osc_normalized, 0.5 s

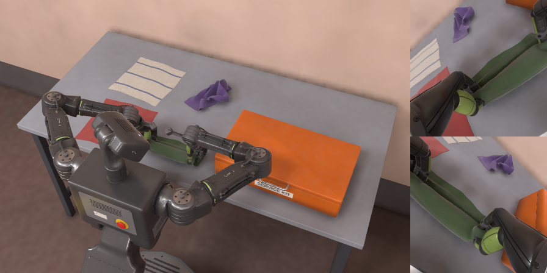R 428 -56 28, -24 5 -97, 97 11 -23, 0, tips 18 34 123, 21 49 125, 4 44 124, -12 47 122, -28 85 110. L 431 149 23, -24 -7 -97, -97 10 23, 1, tips 20 -37 124, 22 -55 125, 4 -49 127, -13 -47 122, -28 -49 109. Base. Camera -691 -660 1562, 61 29 -74, 41 -91 -2

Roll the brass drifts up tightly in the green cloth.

[-0.015, -0.004, -0.001, 0.010, -0.043, -0.007, 1.00, 0.000, 0.000, 0.000, 0.000, 0.000, 0.000, 0.000, 0.000, 0.000, 0.000, 0.000, 0.000, 0.000, 0.000, 0.000, -0.017, 0.007, -0.017, 0.006, -0.041, 0.000, 1.00, 0.000, 0.000, 0.000, 0.000, 0.000, 0.000, 0.000, 0.000, 0.000, 0.000, 0.000, 0.000, 0.000, 0.000, 0.000, 0.000, 0.000, 0.000]
